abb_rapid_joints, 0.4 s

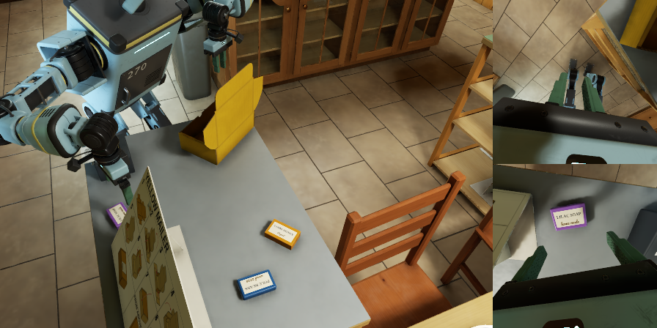R joints 131 74 -95 98 -85 98 -52, 472 -468 110, -1 -1 -100, -97 24 0, 104. L joints 144 43 -100 135 109 -83 89, 338 155 124, 1 1 -100, 1 -100 -1, 27. Torso joints 397. Base. Camera 1179 -842 946, -41 56 -72, 81 58 -1
T_ROB_R: MoveAbsJ [131.3,74.1,-95.0,98.0,-85.3,98.0,-52.1], vmax, fine, tool0;
T_ROB_R: g_MoveTo 104.3;
T_ROB_L: MoveAbsJ [144.4,43.3,-100.2,135.2,109.4,-82.8,89.5], vmax, fine, tool0;
T_ROB_L: g_MoveTo 27.1;
Set_torso [397.1];
Set_base [0.0,0.0,0.0];

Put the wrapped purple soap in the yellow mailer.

T_ROB_R: MoveAbsJ [126.9,76.1,-96.1,96.7,-87.6,93.1,-52.2], vmax, fine, tool0;
T_ROB_L: MoveAbsJ [144.4,43.4,-100.2,135.3,109.4,-82.8,89.5], vmax, fine, tool0;
Set_base [-0.2,0.0,0.0];
